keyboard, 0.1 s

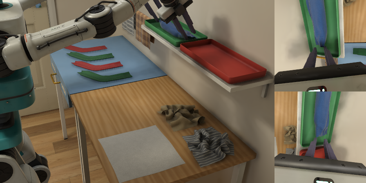R 210 420 1202, 49 83 27, 77 -56 32, 29. L 109 422 1442, 53 83 17, -77 55 -33, 29. Base. Camera 1554, 0 50 87, 100 0 0

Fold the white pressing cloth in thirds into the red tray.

R> a6 r10 s3 L> a6 r10 s2
